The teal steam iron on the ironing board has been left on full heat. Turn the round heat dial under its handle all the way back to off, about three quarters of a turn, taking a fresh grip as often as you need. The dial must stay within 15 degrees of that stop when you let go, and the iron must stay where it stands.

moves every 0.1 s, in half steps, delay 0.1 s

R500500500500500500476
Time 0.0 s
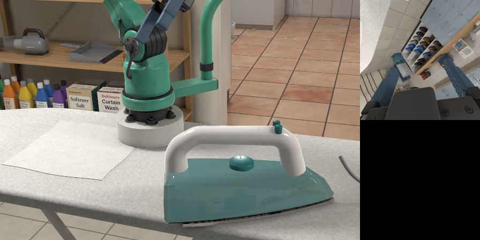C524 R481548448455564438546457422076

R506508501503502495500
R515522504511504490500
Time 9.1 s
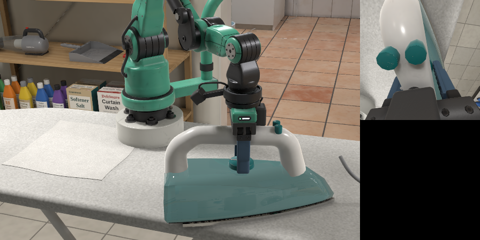C524 R516598432500600500503500400041

R500500500500468500500
R500500500500484500500
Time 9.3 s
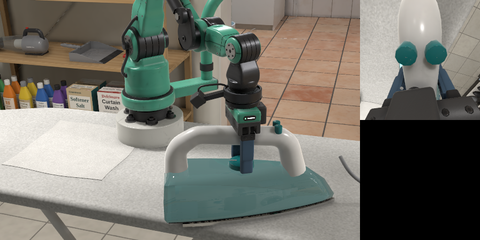C524 R516598432500600500521500402041

R500500500500494500510
R500500500500498500506
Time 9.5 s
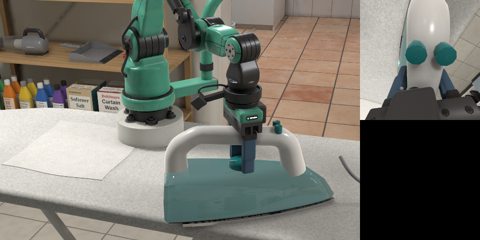C524 R516598432500600500527500404041

hold
hold
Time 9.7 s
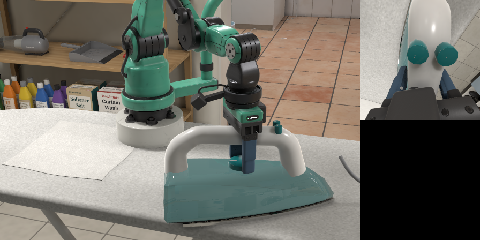C524 R516598432500600500528500404051

hold
hold
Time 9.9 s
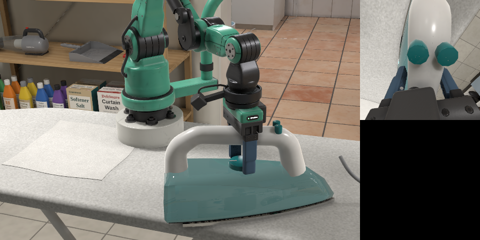C524 R516598432500600500528500404047

hold
R500500500500524500500
R500500500500548500500
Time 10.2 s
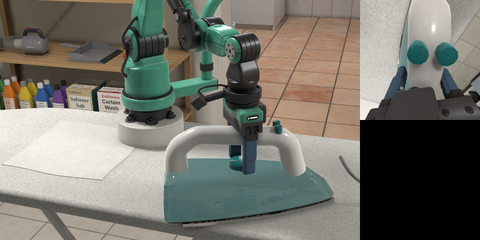C524 R516598432500600500528500404047

R500500500500556500500
R500500500500554500500
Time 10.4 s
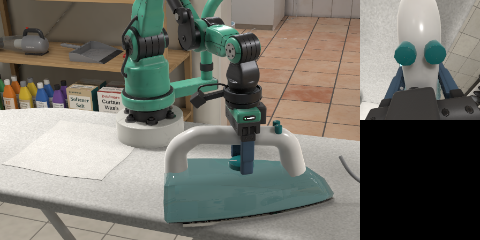C524 R516598432500600500511500401047

R500500500500544500500
R500500500500530500489
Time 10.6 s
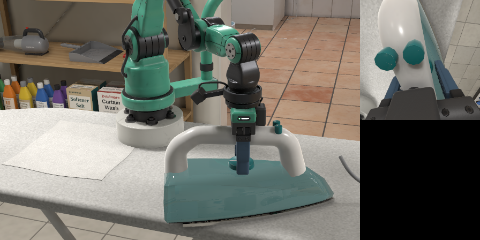C524 R516598432500600500490500400047

R500500500500516500500
hold
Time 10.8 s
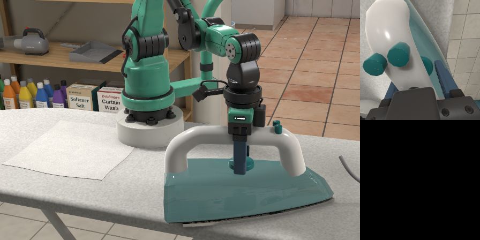C524 R516598432500600500478500402047

R500500500500502500500
R500500500500498500500
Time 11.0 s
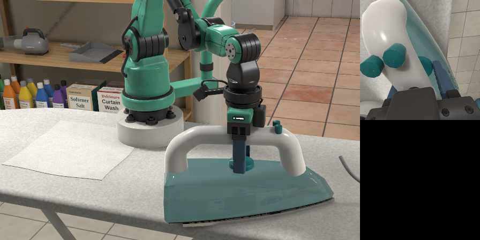C524 R516598432500600500476500403041

R500500500500478500493
R500500500500454500500
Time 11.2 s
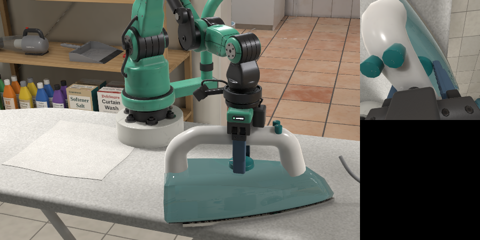C524 R516598432500600500476500403041

R500500500500444500500
R500500500500444500500
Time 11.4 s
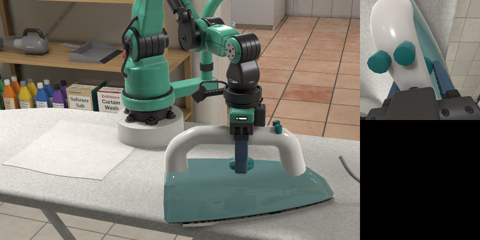C524 R516598432500600500492500400041

R500500500500456500500
R500500500500470500510
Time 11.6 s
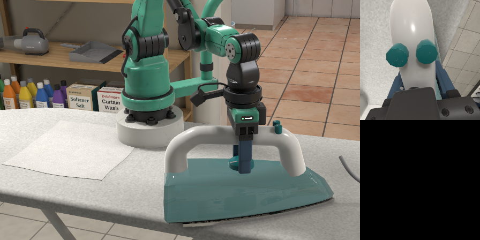C524 R516598432500600500513500401041

R500500500500484500506
hold
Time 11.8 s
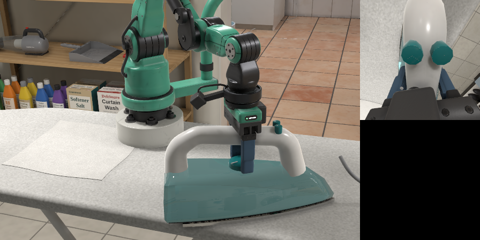C524 R516598432500600500525500403041

R500500500500498500500
R500500500500502500500
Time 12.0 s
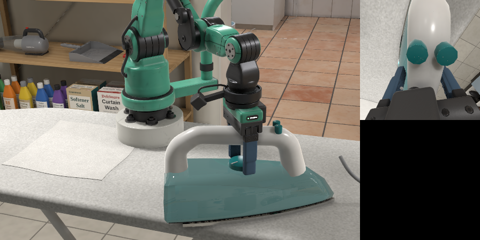C524 R516598432500600500528500404051

R500500500500524500500
R500500500500546500500
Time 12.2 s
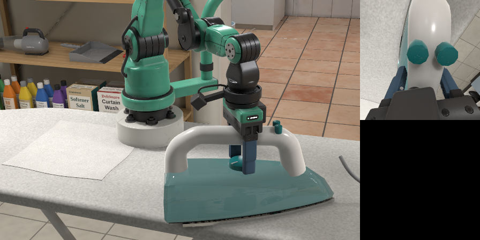C524 R516598432500600500528500404047

R500500500500556500500
R500500500500556500500
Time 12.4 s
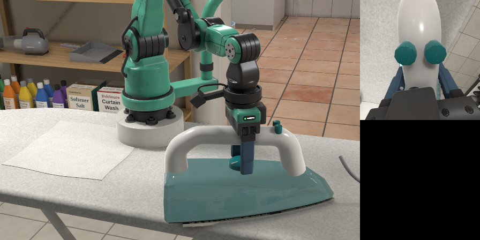C524 R516598432500600500511500401047

R500500500500544500500
R500500500500528500489
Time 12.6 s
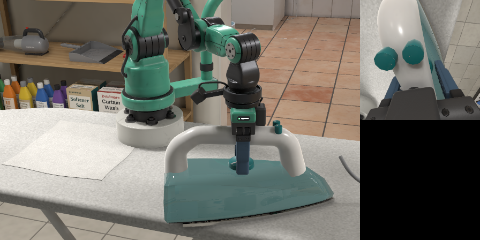C524 R516598432500600500490500401047

R500500500500516500500
hold
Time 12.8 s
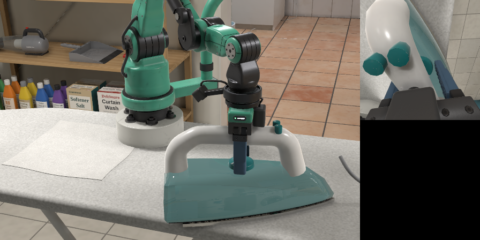C524 R516598432500600500479500402047

R500500500500502500500
R500500500502498500500
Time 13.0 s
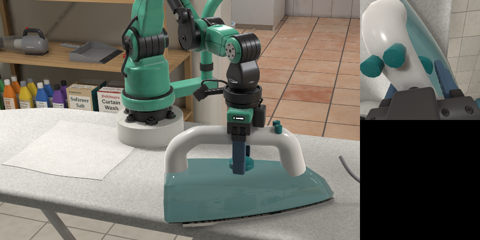C524 R516598432500600499476499403041

R500500500502478500500
R500500500500454500492
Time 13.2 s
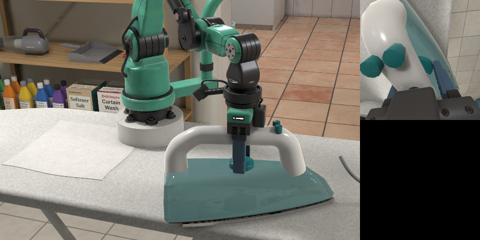C524 R516598432500600500476500403041

R500500500500444500500
R500500500500446500500
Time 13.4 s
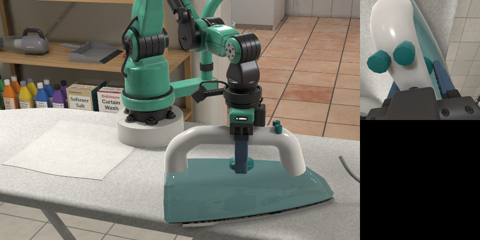C524 R516598432500600500492500400041

R500500500500456500500
R500500500500470500510
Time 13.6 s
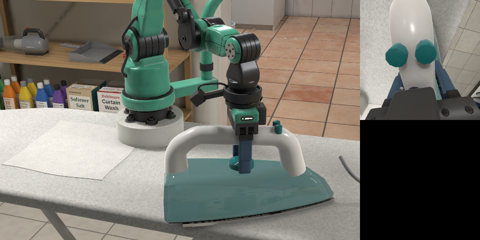C524 R516598432500600500513500401041

R500500500500484500506
R500500500500492500500
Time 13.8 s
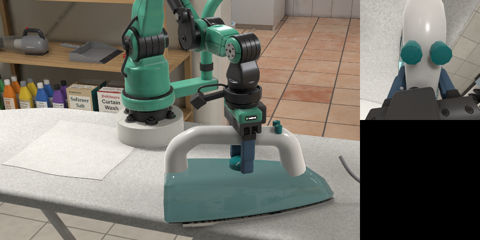C524 R516598432500600500525500403041

hold
R502500500500504500500
